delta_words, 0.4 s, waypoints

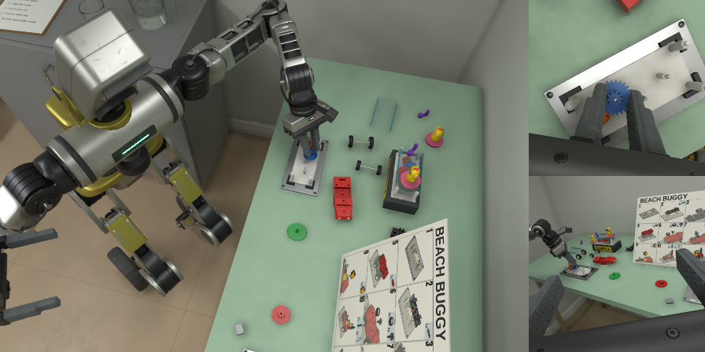R -351 650 226, 95 7 29, 30 -4 -95, 110. L 113 912 638, 20 93 -29, -82 0 -57, 21. Base. Camera 961, -1 85 52, 100 1 0

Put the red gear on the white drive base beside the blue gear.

R right 0 L left 2 up 37 near 7 tipaway 0 open 3 B500500500
